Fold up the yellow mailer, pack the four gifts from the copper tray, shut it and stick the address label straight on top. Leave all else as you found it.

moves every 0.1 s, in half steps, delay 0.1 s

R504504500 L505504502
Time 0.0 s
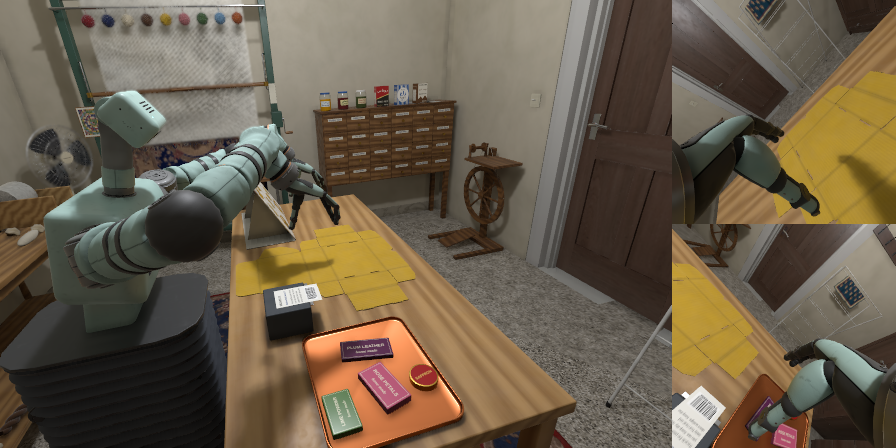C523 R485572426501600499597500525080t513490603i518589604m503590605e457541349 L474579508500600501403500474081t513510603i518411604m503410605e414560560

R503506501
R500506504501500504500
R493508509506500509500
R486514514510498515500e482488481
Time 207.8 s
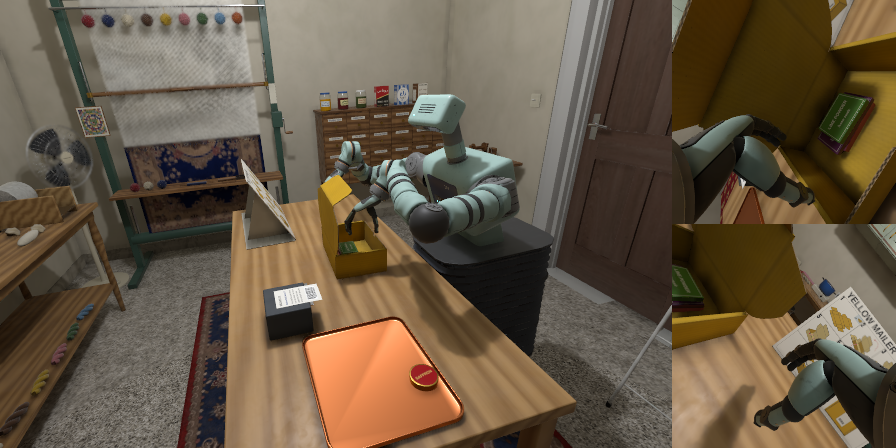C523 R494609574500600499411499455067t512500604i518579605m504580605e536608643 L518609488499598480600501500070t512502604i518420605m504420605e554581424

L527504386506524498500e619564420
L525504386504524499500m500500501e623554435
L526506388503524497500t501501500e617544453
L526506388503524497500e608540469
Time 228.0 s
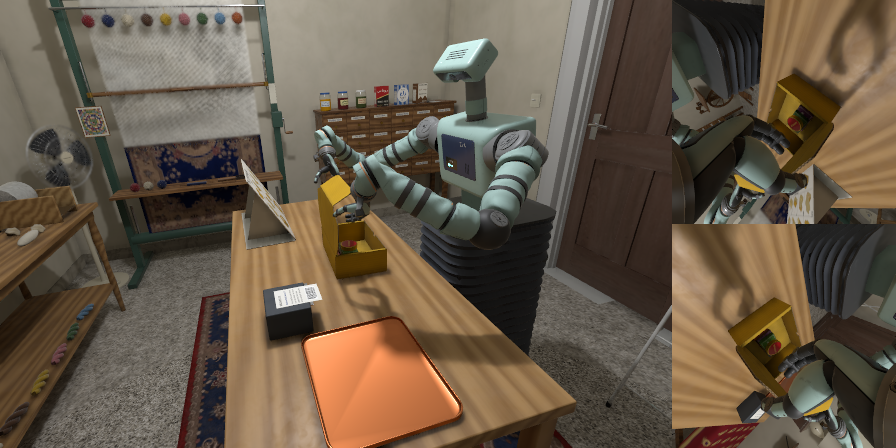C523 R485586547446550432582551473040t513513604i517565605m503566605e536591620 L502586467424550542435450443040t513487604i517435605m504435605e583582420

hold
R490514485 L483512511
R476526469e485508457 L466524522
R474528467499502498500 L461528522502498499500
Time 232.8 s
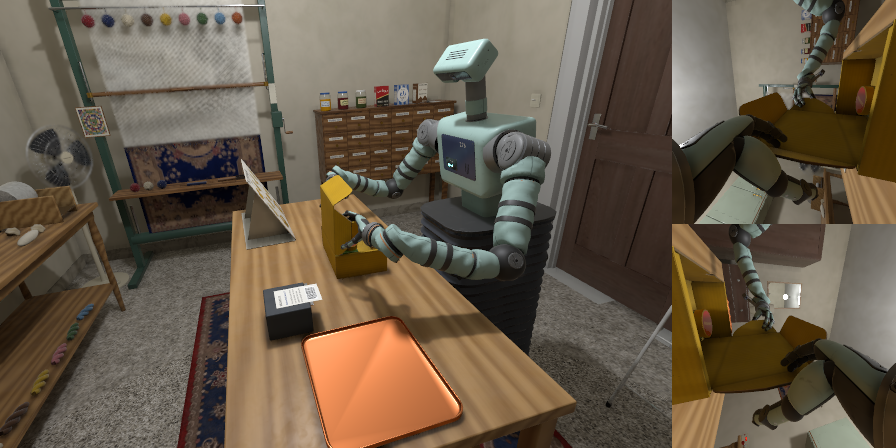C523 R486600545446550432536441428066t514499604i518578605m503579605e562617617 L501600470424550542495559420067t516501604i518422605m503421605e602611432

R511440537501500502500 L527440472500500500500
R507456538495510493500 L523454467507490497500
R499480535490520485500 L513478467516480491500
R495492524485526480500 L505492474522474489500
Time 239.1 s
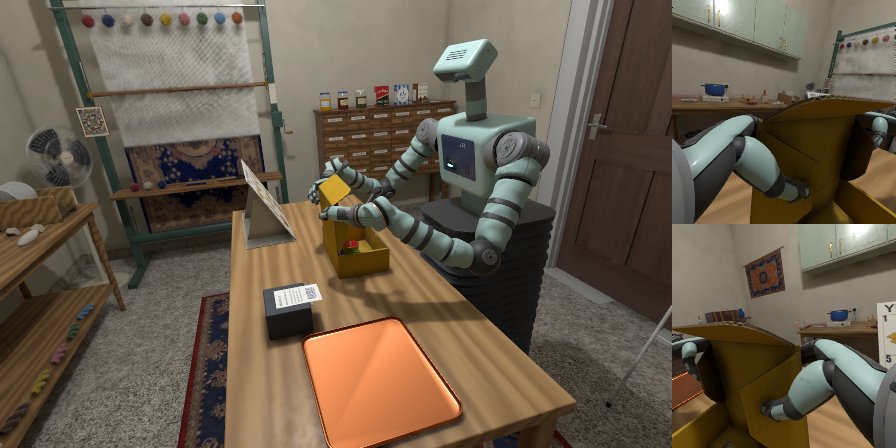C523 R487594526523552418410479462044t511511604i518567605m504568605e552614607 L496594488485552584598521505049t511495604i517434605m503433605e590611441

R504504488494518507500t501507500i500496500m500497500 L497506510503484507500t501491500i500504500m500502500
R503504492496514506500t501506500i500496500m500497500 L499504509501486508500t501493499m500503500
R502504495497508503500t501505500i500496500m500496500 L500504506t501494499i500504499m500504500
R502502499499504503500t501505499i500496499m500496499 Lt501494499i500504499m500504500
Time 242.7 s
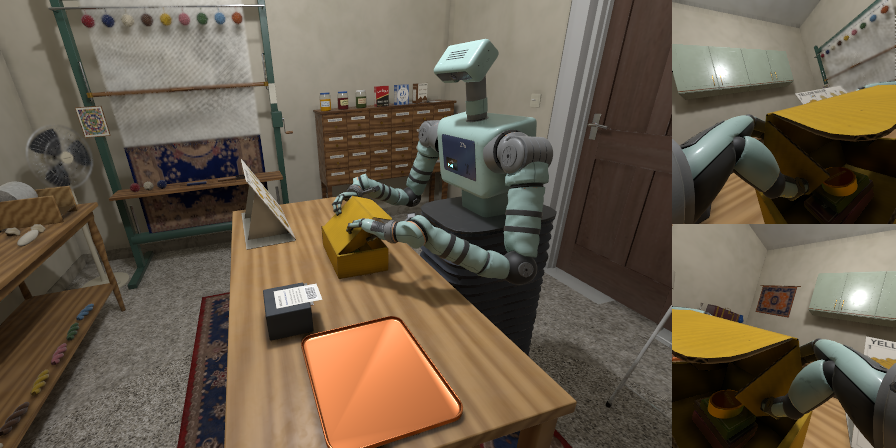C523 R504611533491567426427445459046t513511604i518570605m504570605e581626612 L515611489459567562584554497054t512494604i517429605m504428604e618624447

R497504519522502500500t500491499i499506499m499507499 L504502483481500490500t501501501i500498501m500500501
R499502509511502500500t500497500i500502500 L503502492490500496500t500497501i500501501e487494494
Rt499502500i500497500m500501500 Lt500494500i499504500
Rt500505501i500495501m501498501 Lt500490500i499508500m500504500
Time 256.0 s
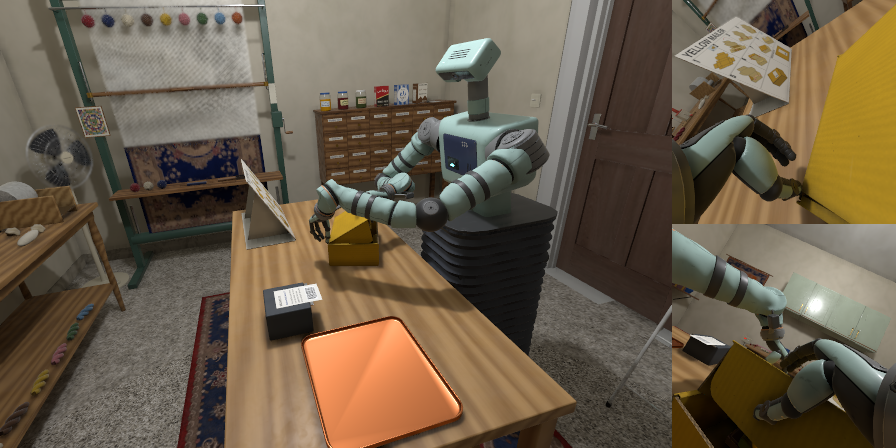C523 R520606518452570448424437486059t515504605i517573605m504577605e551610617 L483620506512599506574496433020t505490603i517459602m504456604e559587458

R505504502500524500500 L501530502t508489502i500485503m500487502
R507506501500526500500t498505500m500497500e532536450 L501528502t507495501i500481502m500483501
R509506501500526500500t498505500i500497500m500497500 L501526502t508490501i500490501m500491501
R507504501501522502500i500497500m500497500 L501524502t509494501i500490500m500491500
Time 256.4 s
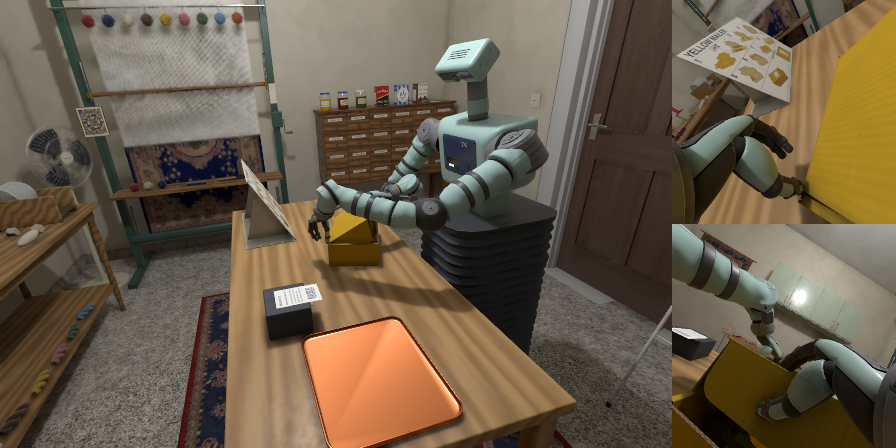C523 R522606518443570457422437500052t514507605i517571605m504574605e558618608 L483620506512599507574496433036t507490604i518442605m504441605e560587458

R504506500501516502500t499504500i500497500m500497500 L503520501t510495501i500492500m500493500
R502506499500510500500t499504499i500497500m500497500 L501508497t510495500
Rt499505499i500497500m500497500 L499498498505500502500t511494500
Rt499505499i500496499m500496499 L491490515505506502500i500499500
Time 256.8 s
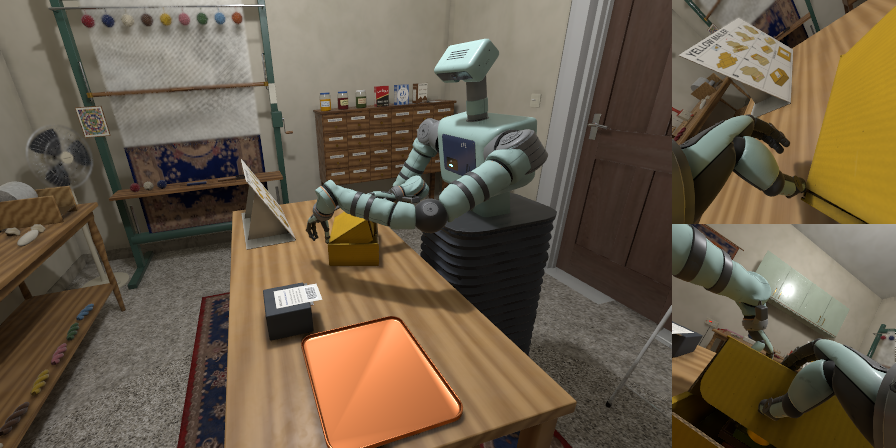C523 R523606519439571464423437508045t513511605i517567605m504571605e564622601 L482619505512599508574497433042t511488604i518433605m504433605e560587457

Rt500506499i500495499m500495499 L485488532503514503500t507497500
L487492548503520501500t504499500
Ri500495500 L494500559503526501500t497502500
Rt500504500m500497500 L503510561501528502500t494503500
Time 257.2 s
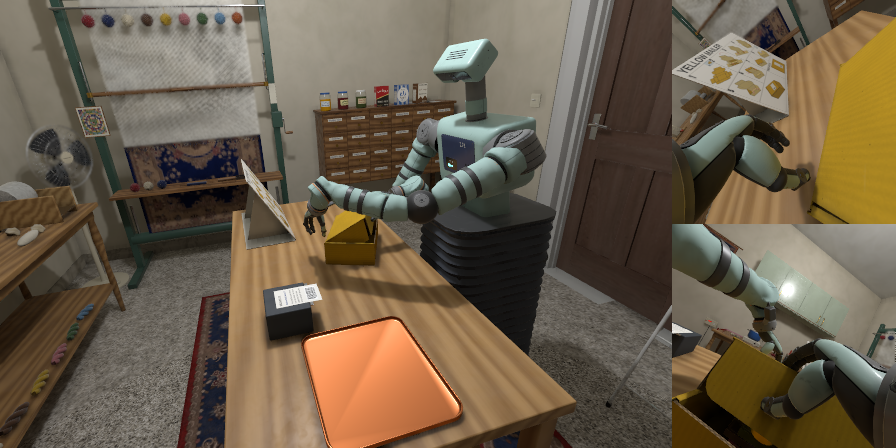C523 R523606519439571464423437508040t513513604i517566605m504567605e564622601 L479617513512599508565498424040t519485604i518433605m504433605e556583463

Rt499502500i500497500m500498500 L511520558500524500500t495503500
Rt499501500i500498500 L516524550500518500500t497502500
Rt499500500m500499500 L518526540500512500500
Ri500499500 L518526527
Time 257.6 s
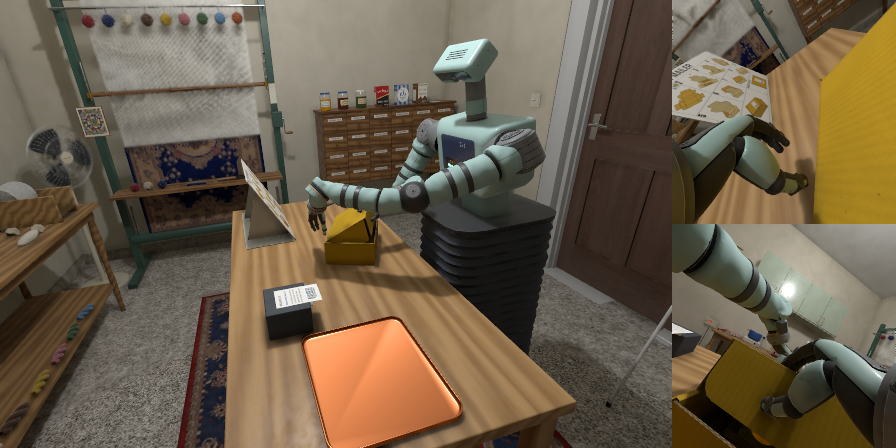C523 R523606519439570464423437508040t513513604i517565605m504567605e564622601 L482621525513599506551499414043t513488604i518433605m504433605e554580475

Rt499500500 L517526515
L511516506
Rt499500500
Lt502502500
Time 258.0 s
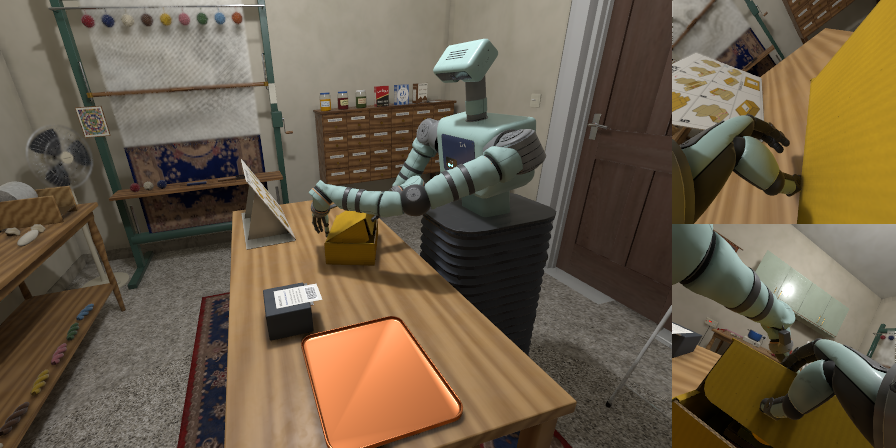C523 R523606519439571464423437508041t513512604i517565605m504567605e564622601 L484624528514599506550498413042t511488604i518433605m504433605e555582476

L504504499
R502504499501500502500i500499500m499500500 Lt503502500
R504508500502504510500t499500500i501500500m499500500
R504514500502508521500t500501500i500499500m501500500 Lt504502500
R506524498502510527500i499500500m501500500 Lt504503501
R509532496503508529500t499500500i499501500e492496501 Lt505503501
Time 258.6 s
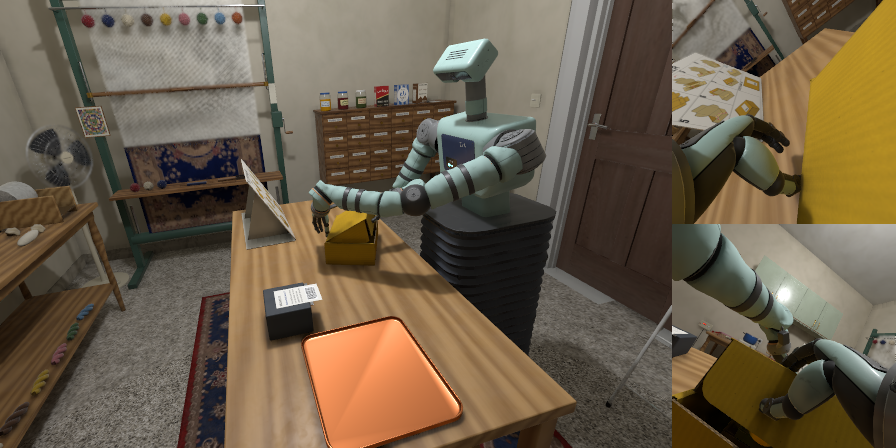C523 R523607519433566466428431509042t514511604i518565605m503567605e564622601 L484624528514599506550498413042t511487604i518433605m504433605e555582477

R516530498503504523500i500501500
R522522495t499499500i500501500m500501500
R520512496500500489500t499498500 Lt505503500
R512502497498500473500
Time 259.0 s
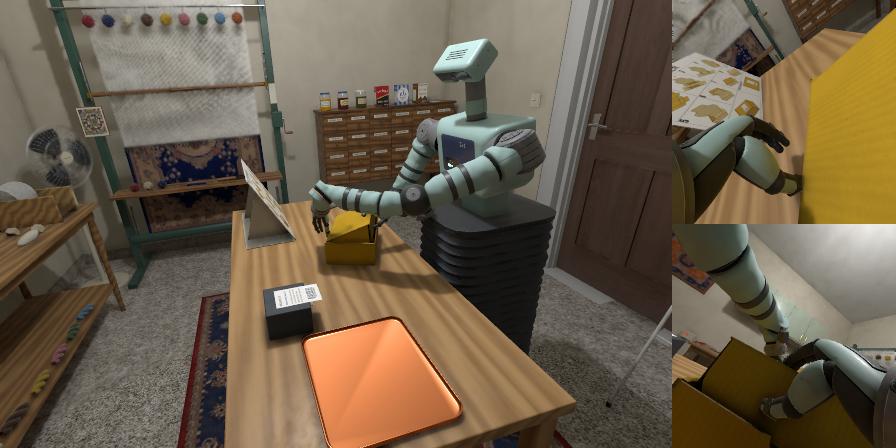C523 R526612518422555470439421511043t514511604i517566605m504568605e565623602 L484624528514599506550498413044t512489605i518433605m504433605e555582477

R506498498495500465500
R504498499494500464500t500501500e521510477 Lt502501500
R502498499494500464500
R500500500494500464500i501500500m499498500 L502502499t501500500
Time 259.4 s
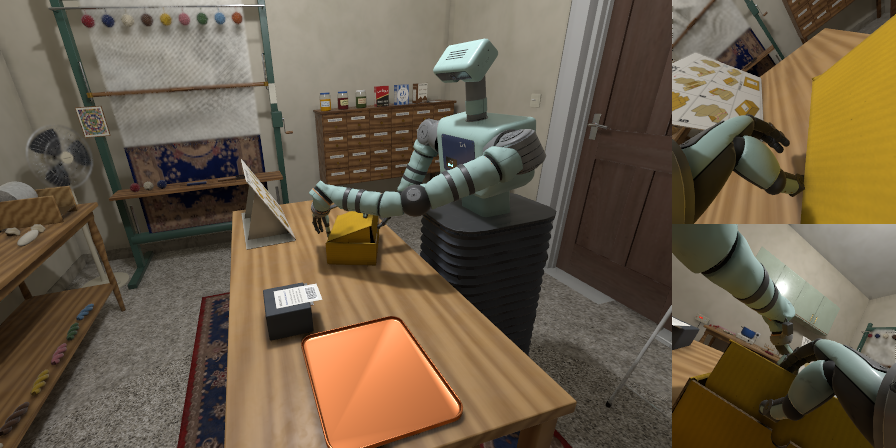C523 R528612518438571468422438513046t513510604i517567605m504569605e570625598 L484625528514599506550498413045t515490605i518433605m504433605e555583476

R500500500495500465500
R500502500496500469500t499502500i501499500m499500500 L500498500t499500500
R504516499497500477500t500505500i500497500m500499500 L492476497t498495500i500503500m500501500
R506530500498500484500t500508500i500495500m500498500e511504491 L485450489501500502500t498491499i500506500m500503500
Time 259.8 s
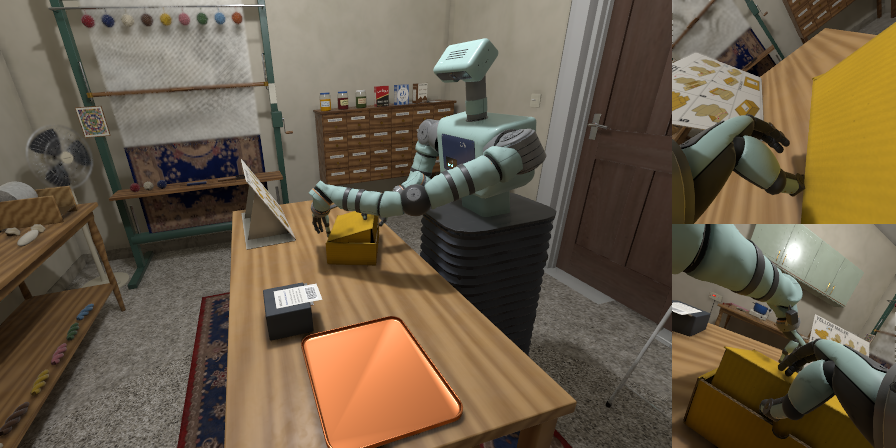C523 R528611518459584464409461515044t513511604i518567605m503569605e577628591 L484624528514599506550498413045t515490605i518433605m504433605e555582477

R506530500498500484500e508504493 L487434473501496504500t499487498i500508499m500505499
R504524500497500482500 L494430457500490506500t499500500i500499500m500501500
R504520499498500486500t500498500i500501500m500495500 L503440443503482514500i500497500
R504518499499500492500i500502500m500494500 L511456437506474519500
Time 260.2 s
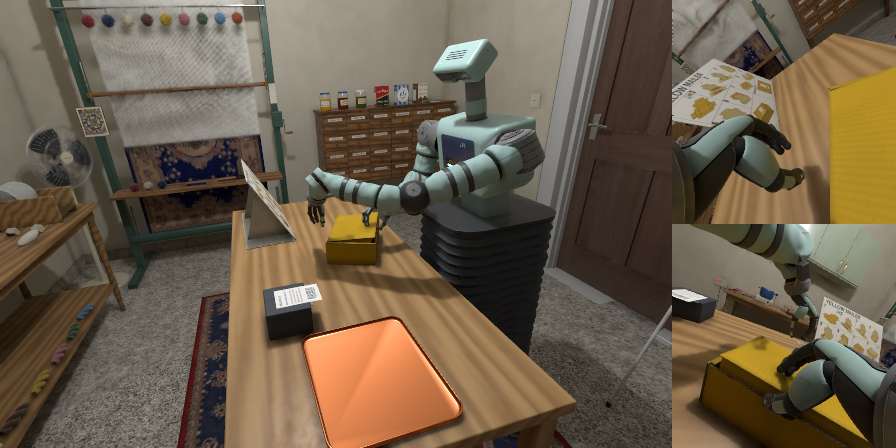C523 R529617518470588462405474516035t513518604i518562605m504568605e580629591 L481611523511599507553500415030t513480604i518439605m504436605e553578471

R504516499m500494500 L516470438506472521500t500503500i500499500
R502510499499502498500m500495500 L516478439505472522500t500501500m500501500
R501488502 L518488437505470522500i500501500
R501466504500500500500 L519494434506470521500t500499500i500500501m499500500e547538446
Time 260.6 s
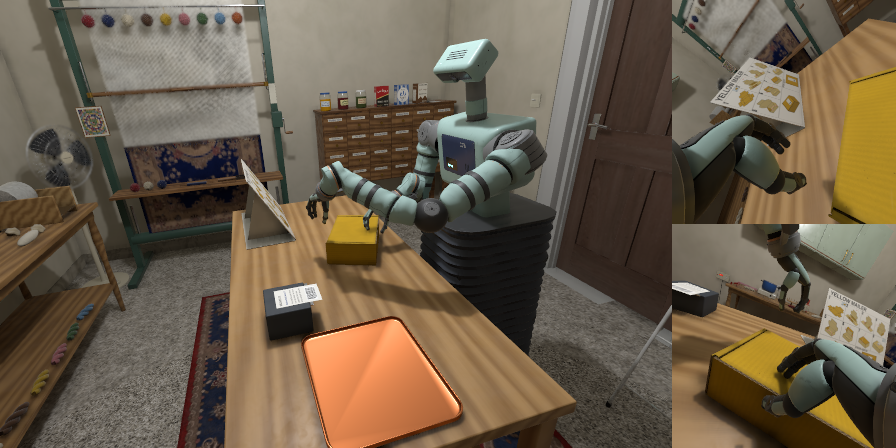C523 R530620518474588462404478516036t513515604i518564605m504564605e582629591 L482603509493599511568513428038t512486605i518435605m504435605e561587453

R500454506500498500500m500501500 L521498433506472521500t501495500i500503500m500501500e553540455
R496454510502494499500t500502500i500498500m499500500 L522502431505472522500t500499500i500501500m500500501e554538459
R476466516507484501500t500504500i500497500m500499500 L524504430505472522500t500499500i500501500m500501500
R458480519512474502500t500502500m500498500e435484511 L524506432505470522500i500501500
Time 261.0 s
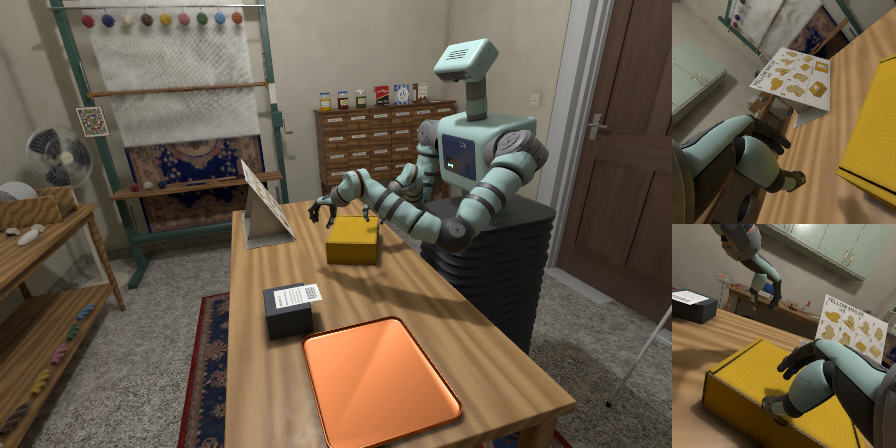C523 R529610519475589461403479514035t513515604i518564605m504562605e582629585 L486601494473596512579529446035t513484605i518437605m503436605e573596441

R452488519513470501500t500503500i500498500e411474536 L522506433504470520500m500502500
R451492522515468500500t500508499i500494499m500497499e413468542 L524506432504472520500m500501500
R453494523515466500500t500503500i500497500m500497500e430468539 L527506433505472522500t500499500m500502500
R457494522515466500500t500504499i500496499e441470535 L529506432505470522500i500501500m500501500
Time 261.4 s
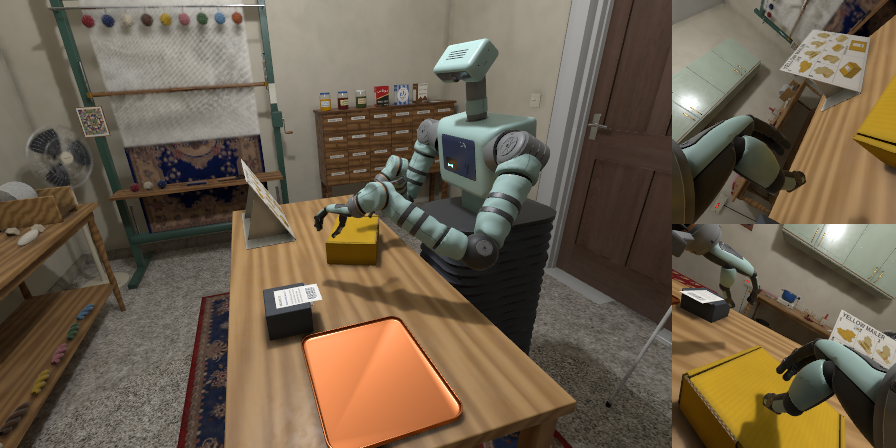C523 R519607523483593466403479490028t513519604i518560605m504560605e566624593 L490602478456589508583544466034t513484605i518438605m503437605e588605435

R462492524515466500500t499500500i500499500e447468534 L531508432505470522500t500495499i500503499m500502499
R467492526513466501500t500501500e451466535 L532510431505470522500t500498500i500502500m500501500
R470492532513468501500t500506499i500496499m500498499 L533510433505470522500t500496500i500503500m500502500
R475494538515468500500t500502500i500497500m500495500 L531510433505470522500t500500501i500500501
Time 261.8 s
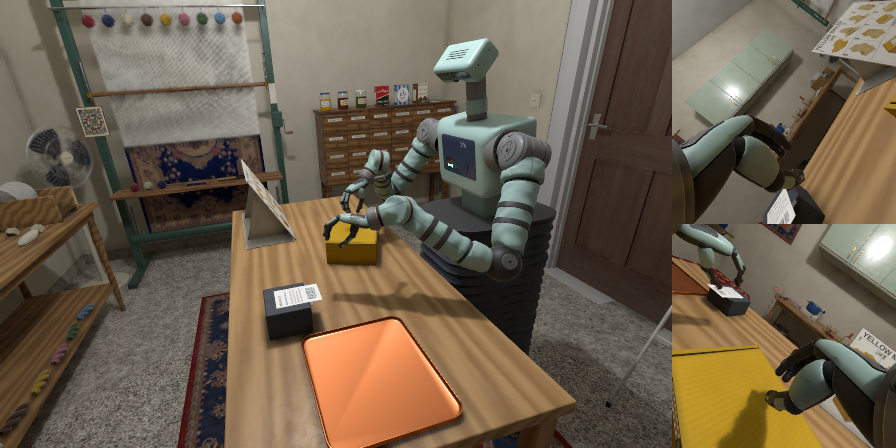C523 R511605529491596474409481462022t513522604i518557605m504558605e556617602 L496602462441581500580559487029t513481604i517440605m503439605e603614436

R478494541515466500500t500503500i500497500 L533512433505470522500m500501500
R479494545514466498500t500501501i500498501m500496500 L534514435506470521500t500501500i501500500
R483494550514466498500t500502501i500497501m500495500 L533514437506472519500i500501499
R487496553515468500500t500503500i500496500m500495500 L528512446503474518500
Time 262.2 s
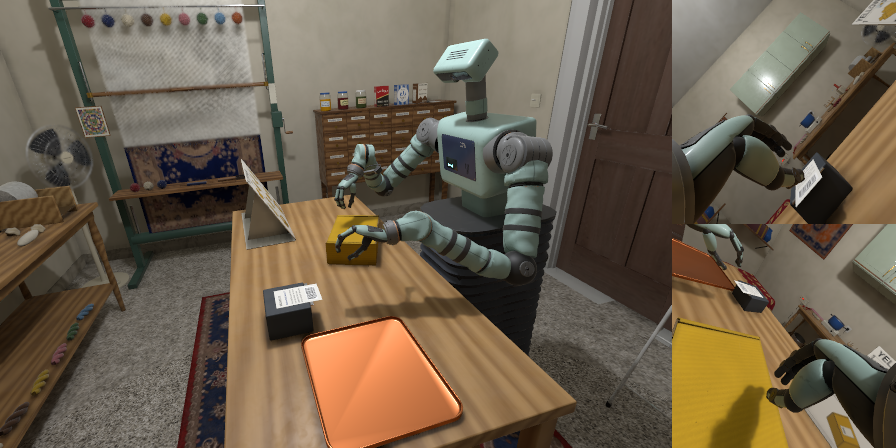C523 R505603538497599484422487438014t513526604i518553605m504553605e549611612 L503604446430570489570571507028t513481605i518440606m503440605e616622443

R490496556515468500500t500504500i500495500m500496500e486468540 L518508469
R493498557515466500500t500505500i500494500m500495500
R498500553513468501500i500495500m500495500 L500504500500498500500
R502500547511474500500t500504500i500494500m500495500
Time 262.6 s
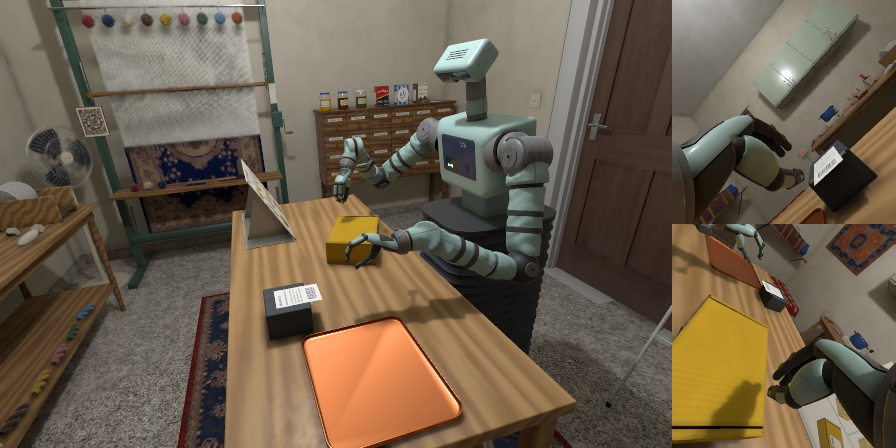C523 R503602550499600495441495420006t513529604i518548606m504548605e548604621 L506605438426564482563576515028t513481605i518441605m503440605e622625449

R502500527506486500500t499504500i500495500m500496500
Rt499505500
Rt500503500i500497499m500499500
R502502499t501507498i499494498m500497499
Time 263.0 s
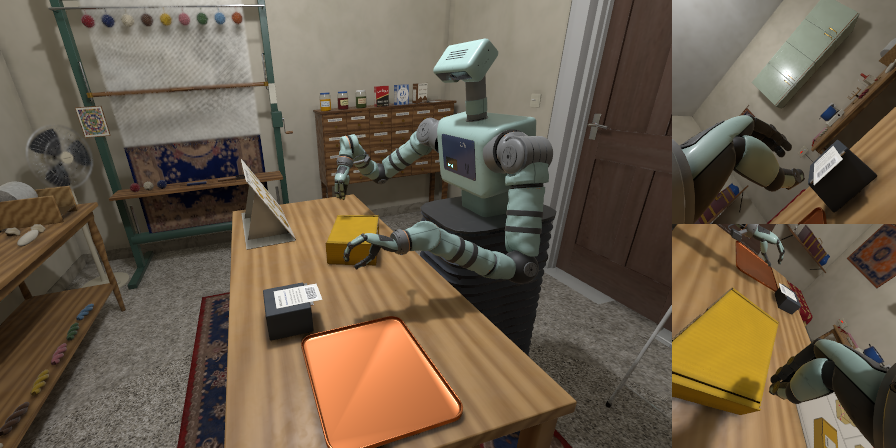C523 R503601557500600499451499413000t513534605i518543606m504542605e548602626 L506605438426565481563576516028t513481605i518441605m503440605e621626450

Rt501507497
Rt501504498i499497498m500498499
R503502501i500497499m500499500
Rt501504499
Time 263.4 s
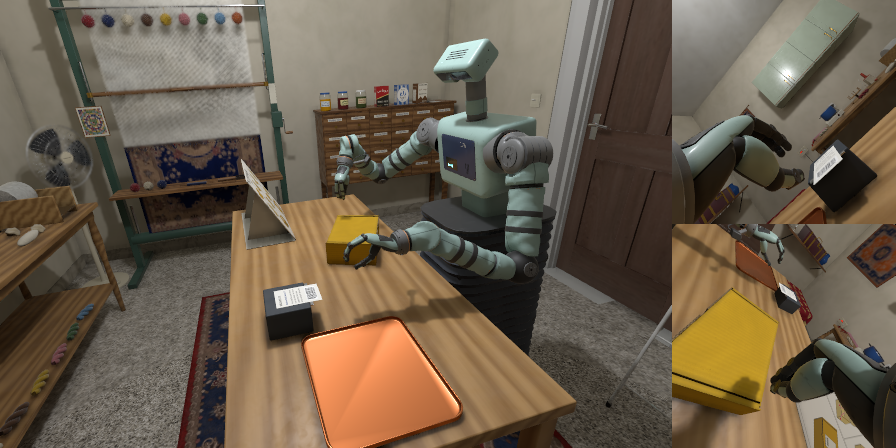C523 R503601557500600500451500413000t512535604i518542605m503541605e548601626 L506605438426565481563576516028t513481605i518441605m503440605e621626450

R503502501
hold
Rt501504498m500500499
Rt501503498i500499499
hold
Rt501504499i500498499m500499500
Le500488468
Le505470431
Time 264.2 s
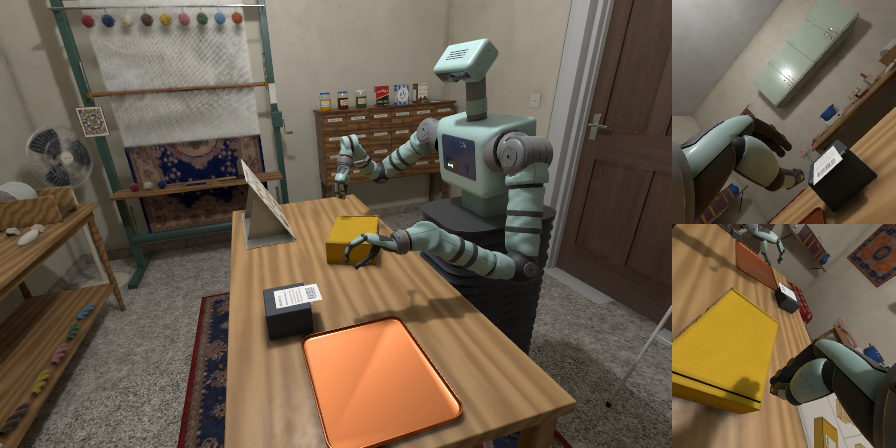C523 R503602557500600500451500413000t512533604i518540605m503541605e548602626 L506605438426565481563576516028t513481605i518441605m503440605e621626450

Rt501505499 Le504456414
Ri500501500 L502500499501500502500e500444409
Rt500504499 Le496436411
Le490428416
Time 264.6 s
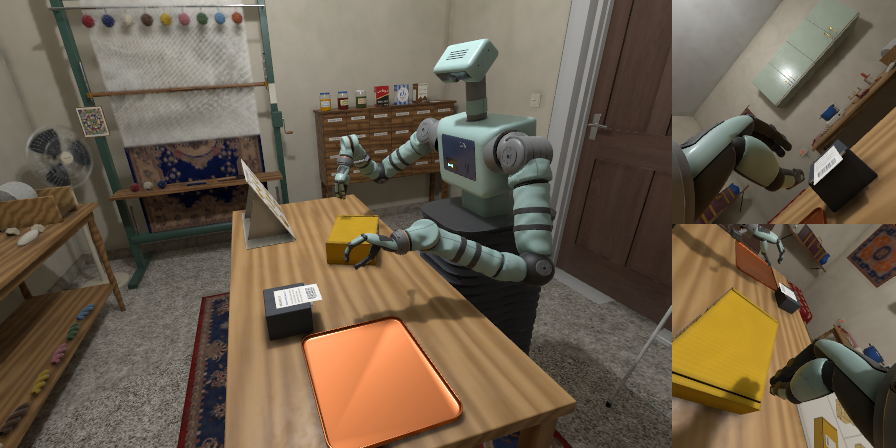C523 R503602557500600500451500413000t512533605i518540605m503541605e548602626 L506605438426564481562577516028t513481605i518441605m503440605e623618434

Le483422421
Rt501503499 Le479416427
Le481434447
hold
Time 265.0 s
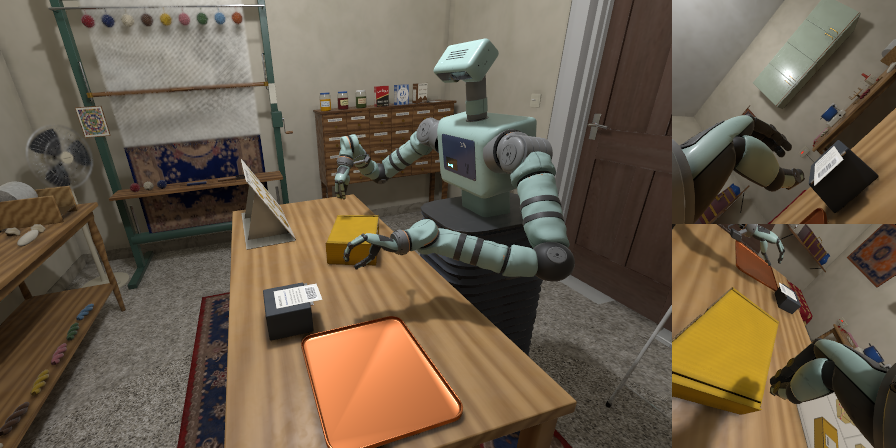C523 R503602557500600500451500413000t512533605i518540605m503541605e548602626 L506605438426564481562577516028t513481605i518441605m503440605e620602417

R501502502
hold
hold
hold
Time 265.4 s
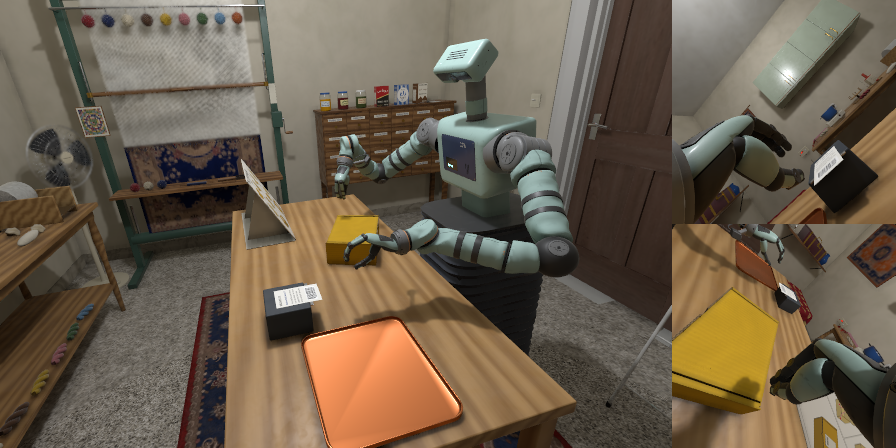C523 R503602557500600500451500413000t512533605i518540605m503540605e548602627 L506605438426564481562577516028t513481605i518441605m503440605e619599415

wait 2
L483524496496500512500
L467548492494500522500e486546540
L455562490493500526500e477556555
L451566490492500529500e466556561
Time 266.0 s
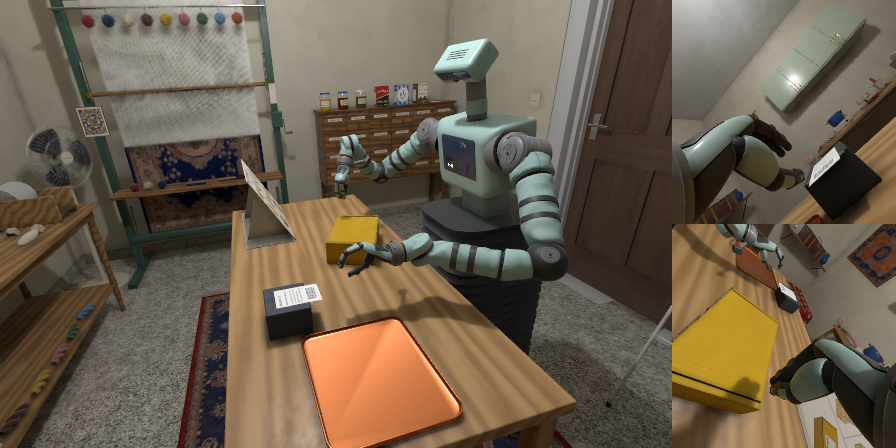C523 R503601557500600500451500413000t512533605i518540605m503540605e548602626 L501611437419555480554583514028t513481605i518441605m503440605e618604419

L451556492494500522500
L453538491494502513500
L461522490
Ri500501500 L468512491501500502500
